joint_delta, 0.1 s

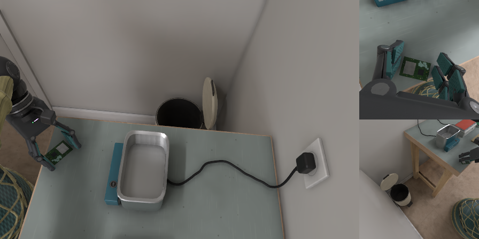R joints 168 52 39 135 112 102 139, 462 -346 906, 7 -51 -86, -99 -14 0, 68. Torso joints 302. Camera 444 -720 1589, 40 32 -86, 74 -67 10

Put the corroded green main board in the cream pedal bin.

R499500499502499498502489
